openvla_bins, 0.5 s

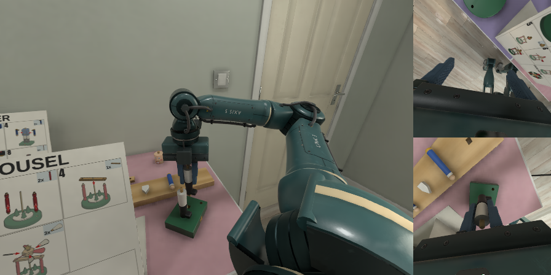R -50 115 429, 0 91 42, 100 1 -2, 23. L -504 150 -24, 0 91 42, 62 -33 71, 110. Base. Head -52 25. Camera 403, 0 -91 -42

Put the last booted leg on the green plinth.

127 135 128 128 126 127 1 128 128 128 128 128 128 255 128 128 128 128 128
